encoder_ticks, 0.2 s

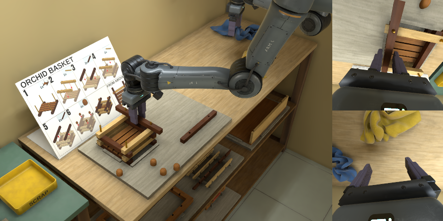R joints -11 -2 20 114 8 -103 -28, 335 -375 174, 0 0 -100, 0 100 0, 94. L joints 12 3 12 77 -29 -90 2, 488 306 104, -1 0 -100, 26 96 0, 30. Torso joints 630. Base. Camera -20 1189 958, 32 -71 -63, -91 -41 0
1918,2022,2275,3346,2141,880,1730,94,2181,2078,2186,2929,1717,1026,2065,30,630,0,0,2048

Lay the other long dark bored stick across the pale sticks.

1918,2022,2275,3346,2141,880,1730,94,2180,2057,2208,2978,1709,976,2061,30,630,0,0,2048
